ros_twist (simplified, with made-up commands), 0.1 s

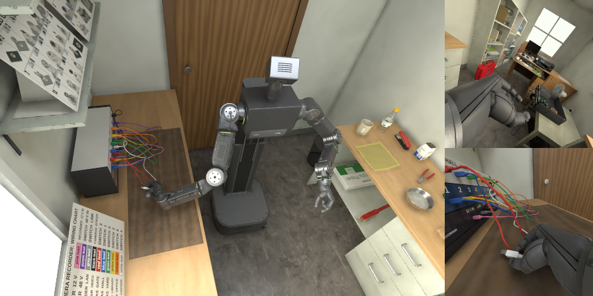R 172 -651 18, -30 -70 -65, -95 30 12, 6, tips 12 26 104, 13 51 106, 5 37 62, -8 34 55, -18 33 50. L 501 181 202, 56 -74 -37, -76 -64 11, 13, tips 13 -21 104, 13 -57 105, 5 -36 63, -8 -34 55, -18 -33 50. Base. Camera 973 -462 1282, -63 17 -76, 17 98 8

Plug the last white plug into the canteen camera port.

right_twist: {linear: {x: 0.000, y: 0.000, z: 0.000}, angular: {x: 0.00, y: 0.00, z: 0.00}}
right_gripper: {position: 0.000}
right_thumb: {thumb_x: -0.004, thumb_y: 0.013, thumb_z: 0.000}
right_index: {index_x: 0.002, index_y: -0.021, index_z: 0.001}
right_middle: {middle_x: 0.000, middle_y: 0.000, middle_z: 0.000}
right_ring: {ring_x: 0.000, ring_y: 0.000, ring_z: 0.000}
right_little: {little_x: 0.000, little_y: 0.000, little_z: 0.000}
left_twist: {linear: {x: 0.000, y: 0.000, z: 0.000}, angular: {x: 0.00, y: 0.00, z: 0.00}}
left_gripper: {position: 0.013}
left_thumb: {thumb_x: 0.000, thumb_y: 0.000, thumb_z: 0.000}
left_index: {index_x: 0.000, index_y: 0.000, index_z: 0.000}
left_middle: {middle_x: 0.000, middle_y: 0.000, middle_z: 0.000}
left_ring: {ring_x: 0.000, ring_y: 0.000, ring_z: 0.000}
left_little: {little_x: 0.000, little_y: 0.000, little_z: 0.000}
cmd_vel: {linear: {x: 0.000, y: 0.000}, angular: {z: 0.00}}
